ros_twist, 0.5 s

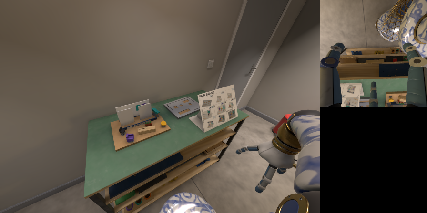R 267 -213 1063, 0 0 -100, 0 100 0, 142, tips 0 -82 147, 71 41 147, -71 41 147. Base. Camera 27 159 1515, 81 8 -58, 10 -100 0

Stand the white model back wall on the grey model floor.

twist: {linear: {x: 0.000, y: 0.000, z: 0.034}, angular: {x: 0.00, y: 0.00, z: 0.00}}
gripper: {position: 0.142}
thumb: {thumb_x: 0.000, thumb_y: 0.000, thumb_z: 0.000}
index: {index_x: 0.000, index_y: 0.000, index_z: 0.000}
middle: {middle_x: 0.000, middle_y: 0.000, middle_z: 0.000}
cmd_vel: {linear: {x: 0.000, y: 0.000}, angular: {z: 0.000}}
